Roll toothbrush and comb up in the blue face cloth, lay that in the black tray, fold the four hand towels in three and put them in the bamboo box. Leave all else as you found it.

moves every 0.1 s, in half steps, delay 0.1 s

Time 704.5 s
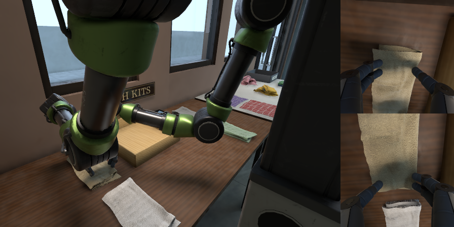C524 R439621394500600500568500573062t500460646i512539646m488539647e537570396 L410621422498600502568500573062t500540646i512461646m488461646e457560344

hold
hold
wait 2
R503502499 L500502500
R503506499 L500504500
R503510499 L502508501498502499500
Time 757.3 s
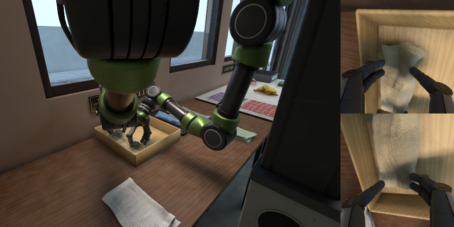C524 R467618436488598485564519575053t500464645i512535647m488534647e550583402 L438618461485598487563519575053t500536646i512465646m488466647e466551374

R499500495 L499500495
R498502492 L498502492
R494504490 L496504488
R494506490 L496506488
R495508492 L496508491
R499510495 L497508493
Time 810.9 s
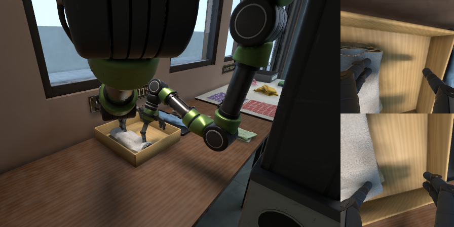C524 R484615455511597522564476573110t500436646i512563647m488563647e551583401 L453616483511597522564476573110t500564646i512437647m488437647e465546378

R501494498t500500499 L500492496i500501500m500501499
R501486498499500502500 L500484496500500500500
R501478498 L500474496499500502500
R501470498499500502500 L500466496m500499500
R500464496498500503500 L500460496498500503500
R497460493496500507500 L498456492496500507500i500499500
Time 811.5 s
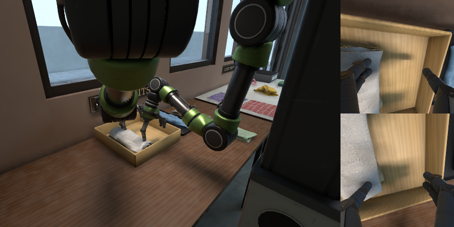C524 R484612455510597522565477573110t500436645i512563647m488563647e550583402 L453611482510597521565477573109t500564646i512438647m488437646e465548377

R496458491494500510500 L497452489494500510500
R494458490492498509500 L496454488491498511500
R496460491492498509500 L496456488492498509500
R496464491492498509500 L496460488492498509500
R495472492493500508500 L496468488
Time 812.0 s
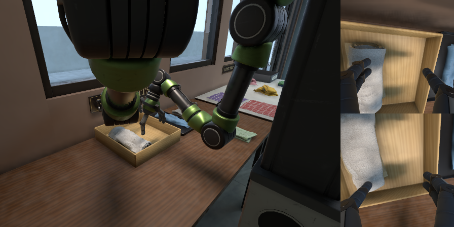C524 R483604454504598517565484574110t500436645i512563647m488563647e549582404 L452603481504599517565485574110t500564646i512437647m488437646e467549376

R495480492496500507500 L496476491494500506500
hold
R499494495499500502500 L499490497
L502496497
R501498498
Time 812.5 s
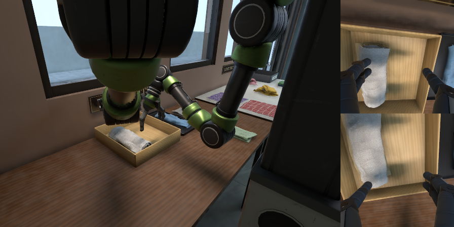C524 R482600453500599514566490575110t500436645i512563647m488563647e549582404 L451598479500599513565490575110t500564646i512437647m488437646e467549377

hold
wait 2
R503498490502500504500
R509498482505500508500
R515500471508498514500
R521502461510498518500
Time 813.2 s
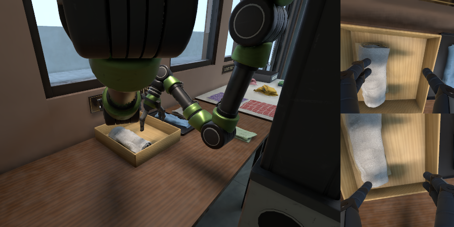C524 R483600452498599515566490575110t500436645i512563647m488563647e550582403 L451598480500599513566490575110t500564646i512437647m488437646e467549377

R523504453513498522500
R523506449513500524500
R525506447515500525500
R527506446517500526500
R528508442517498526500
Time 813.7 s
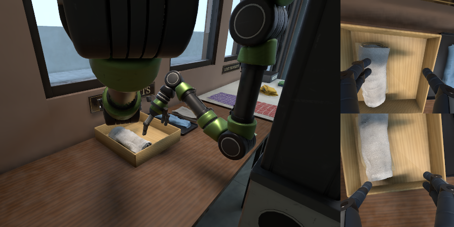C524 R487601442480595525566494574110t500436645i512563647m488563647e569583385 L451598479500599513566490575110t500564646i512437647m488437646e467549377

R528512437514498527500
R528516430514496527500
R527520428512496526500
R526520429513496524500
R524518435511498521500
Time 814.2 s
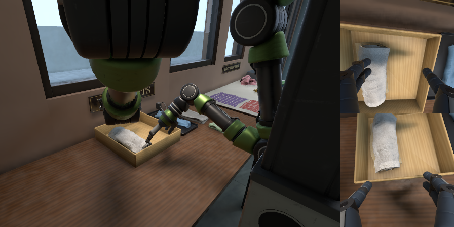C524 R493604430463587533566499575110t500436645i512563647m488563647e588577369 L451598479500599513566490575110t500564646i512437647m488437646e467549377

R519516448510498518500
R516512461506498513500
R509506477505500508500
R504502489502500504500
hold
